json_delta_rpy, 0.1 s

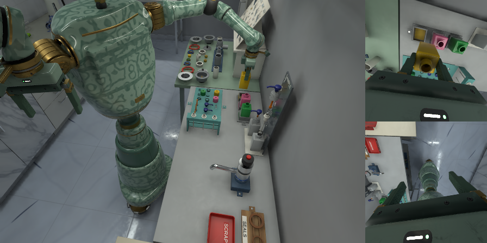R 278 -361 522, 0 0 -100, -72 -69 -1, 110. L 419 557 202, 0 -1 -100, 48 -88 1, 49. Base. Camera 782 -453 880, -44 53 -72, 78 63 -1

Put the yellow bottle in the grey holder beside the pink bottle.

{"left": {"position": {"x": 0.6, "y": 11.0, "z": -18.1}, "grip": 0.40}}
